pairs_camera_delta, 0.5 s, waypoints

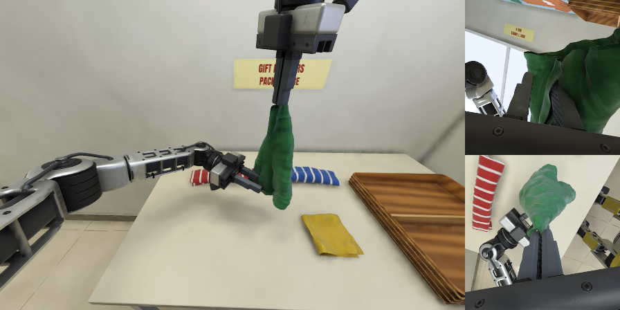R 90 -107 289, 0 78 62, 54 52 -66, 2. L 71 77 411, 84 38 -38, 53 -49 69, 24. Base. Head 0 35. Camera 521, 0 -81 -58

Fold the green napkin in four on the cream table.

R: position x=+0 y=+0 z=+1 rotation rx=+0.0 ry=-0.1 rz=+0.0 grip=-2 | L: position x=+2 y=+1 z=+5 grip=-12 | base forward=+0 left=+0 turn_left=+0.0 | head pan=-0.1 tilt=+0.1
